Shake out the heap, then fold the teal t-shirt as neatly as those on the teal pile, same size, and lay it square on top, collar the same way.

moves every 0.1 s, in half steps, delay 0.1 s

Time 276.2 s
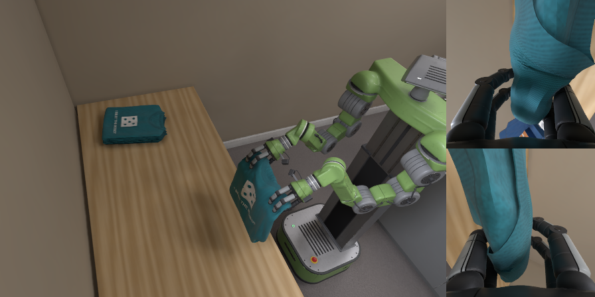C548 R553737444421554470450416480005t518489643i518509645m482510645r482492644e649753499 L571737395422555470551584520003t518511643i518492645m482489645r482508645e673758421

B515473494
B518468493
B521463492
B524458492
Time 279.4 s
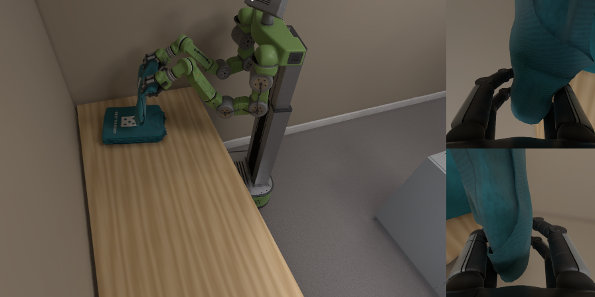C548 R418737609417554488446416492005t518489643i518509645m482510645r482492644e525753640 L426737557417555488554584508003t519511643i518492645m482489645r482508645e531758559

hold
hold
hold
hold
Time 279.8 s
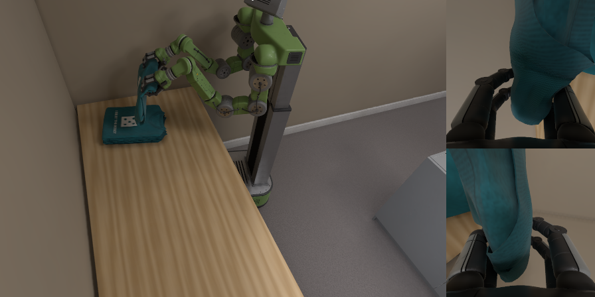C548 R418737610417554488446416492005t518489643i518509645m482510645r482492644e525753641 L425737557417555488554584508003t519511643i518492645m482489645r482508645e531758560

hold
hold
hold
hold
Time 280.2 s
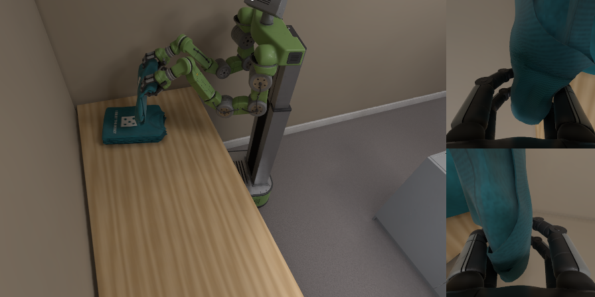C548 R418737610417554488446416492005t518489643i518509645m482510645r482492644e524753641 L425737558417555488554584508003t519511643i518492645m482489645r482508645e530758560

hold
hold
hold
hold
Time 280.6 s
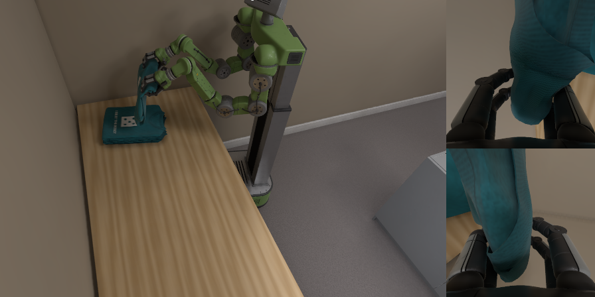C548 R418737610417554488446416492005t518489643i518509645m482510645r482492644e524753641 L425737557417555488554584508003t519511643i518492645m482489645r482508645e531758560

hold
hold
hold
hold
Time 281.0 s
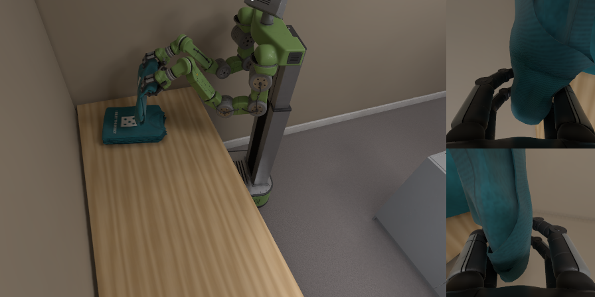C548 R418737610417554488446416492005t518489643i518509645m482510645r482492644e524752641 L425737558417555488554584508003t519511643i518492645m482489645r482508645e530758560

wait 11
R496498498 L496498498
R489498497 L489498497
R478498494 L480498493
R473500492 L474500491
